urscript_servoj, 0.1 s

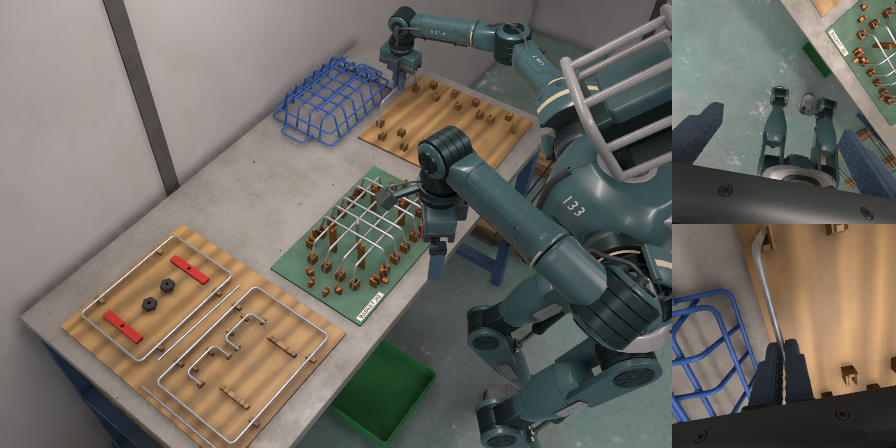R joints 71 77 -76 51 -90 84 -82, 395 -676 90, 0 0 -100, -82 57 0, 5. L joints 152 35 -120 96 -41 97 -129, 381 170 429, 0 0 -100, 0 -100 0, 110. Torso joints 379. Base. Camera 495 849 1290, 4 -64 -77, -100 -3 -3
servoj([1.2426, 1.3436, -1.3312, 0.8914, -1.5717, 1.4604, -1.4249]) # right
rq_move(244) # right
servoj([2.6540, 0.6034, -2.0914, 1.6731, -0.7235, 1.6956, -2.2546]) # left
rq_move(0) # left
set_torso([0.379])
set_base([0.000, 0.000, 0.0000])

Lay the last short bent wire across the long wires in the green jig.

servoj([1.2543, 1.3478, -1.3270, 0.8976, -1.5790, 1.4746, -1.4222]) # right
rq_move(255) # right
